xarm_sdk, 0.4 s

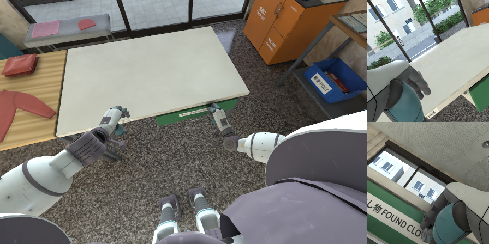R 513 -300 746, 86 7 -50, 50 4 86, 0, tips 21 46 152, 31 60 152, 7 56 150. L 468 179 891, 26 -13 -96, -94 18 -28, 56, tips 21 -20 153, 30 -96 155, 6 -97 154. Base. Head -15 64. Camera 107 -16 1512, 43 -11 -90, -26 -97 0
right.set_servo_cartesian([512.6, -300.4, 746.3, 120.2, 0.0, 95.0])
right.set_gripper_position(0)
right.move_thumb(21.3, 45.9, 151.6)
right.move_index(30.5, 60.2, 152.4)
right.move_middle(6.6, 56.4, 150.2)
left.set_servo_cartesian([468.5, 178.6, 891.4, -163.8, -4.2, -102.2])
left.set_gripper_position(403)
left.move_thumb(21.3, -19.7, 153.1)
left.move_index(29.5, -96.3, 154.5)
left.move_middle(5.8, -96.8, 154.5)
base.move(0.0, 0.0, 0.0)
head.move(-15.1, 63.9)

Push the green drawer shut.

right.set_servo_cartesian([527.8, -301.4, 747.4, 119.7, 0.2, 95.0])
right.move_thumb(21.3, 48.1, 150.9)
right.move_index(31.0, 64.5, 154.0)
right.move_middle(5.7, 63.9, 153.9)
left.set_servo_cartesian([469.4, 178.6, 890.9, -163.9, -4.2, -102.2])
left.set_gripper_position(406)
left.move_thumb(21.2, -19.9, 153.3)
left.move_index(29.6, -96.9, 155.0)
left.move_middle(5.9, -97.0, 153.9)
head.move(-15.0, 63.8)
